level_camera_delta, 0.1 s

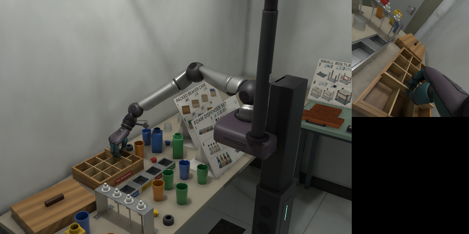R -280 949 1555, -9 100 -4, -65 -9 -76, 0, tips 14 40 124, 24 54 126, 6 54 125, -10 43 56, -21 40 53. Base. Camera 1026, 0 43 90, 100 0 0

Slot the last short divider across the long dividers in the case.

R501507500t501515495i499492497m499493496r500499499l501500500 B500500500
